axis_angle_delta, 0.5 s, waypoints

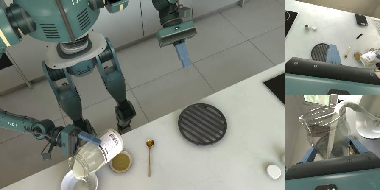R 563 -80 100, 75 65 -10, 17 -34 -92, 93. L 511 279 292, 81 -8 -58, -10 -99 -1, 0. Camera 991 -32 920, -56 18 -81, 42 90 -8

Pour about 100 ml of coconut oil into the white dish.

right position: 0.0 0.0 0.1; rotation: 0.98 0.18 0.01 1.3; gripper: 8.3
left position: -0.1 0.0 0.0; gripper: 0.0
